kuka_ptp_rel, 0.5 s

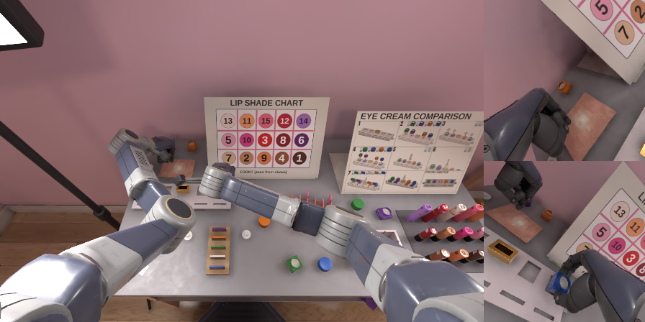R joints -5 41 -67 68 2 -73 71, 510 79 58, 0 0 -100, 100 -2 0, 31, tips 15 24 124, 24 70 125, 7 70 125, -10 43 56, -22 42 51. L joints -11 46 60 53 -5 -64 -67, 628 273 50, 0 0 -100, -92 39 0, 0, tips 21 -44 80, 17 -48 124, 6 -43 74, -10 -40 66, -23 -39 60. Torso joints 676. Base. Head 0 53. Camera 109 1 729, 60 0 -80, 0 -100 0

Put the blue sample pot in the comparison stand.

R: PTP_REL {A1 -0.47, A2 -0.64, A3 -0.06, A4 -1.86, A5 -0.68, A6 1.84, A7 0.63}
R: GRIP(16.3)
